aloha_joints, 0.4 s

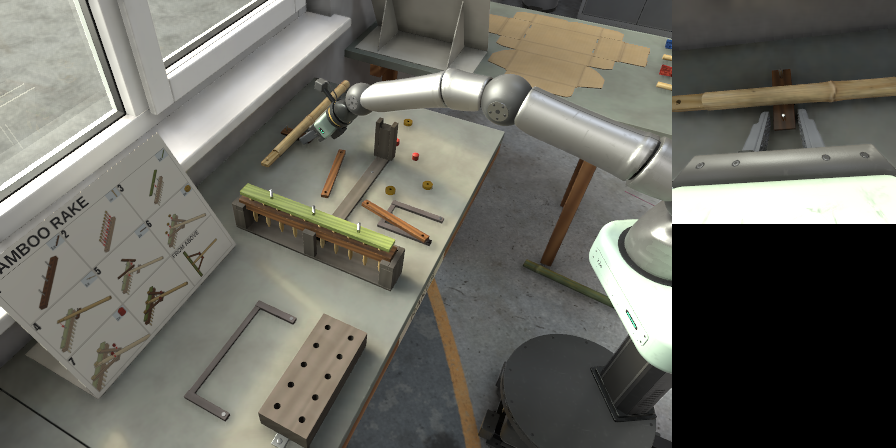R joints 39 76 -2 40 15 21 -17, 721 -545 17, 58 -39 -72, -55 -83 0, 36. Torso joints 475. Camera 743 625 878, -6 -69 -72, -100 8 0
[0.685, 1.322, -0.028, 0.703, 0.260, 0.361, -0.305, 0.32, 0.475]

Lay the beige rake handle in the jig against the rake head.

[0.684, 1.308, -0.029, 0.715, 0.260, 0.363, -0.303, 0.00, 0.475]
